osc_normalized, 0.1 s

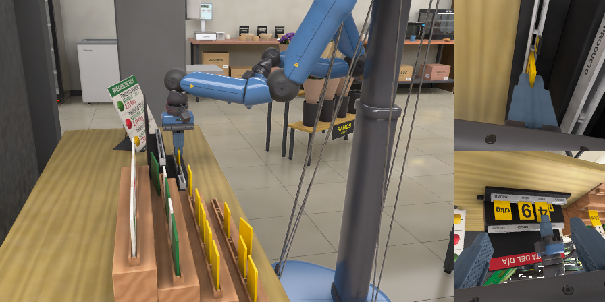R 345 -105 1058, 55 51 -66, -66 75 2, 94. L 541 115 947, -1 1 -100, 98 20 0, 3. Base. Camera 401 1322 1383, -1 -94 -34, -100 1 2

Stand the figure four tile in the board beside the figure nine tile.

[0.000, 0.000, 0.000, 0.000, 0.000, 0.000, -1.00, 0.000, 0.001, -0.015, 0.000, 0.000, 0.000, 1.00, 0.000, 0.000, 0.000]
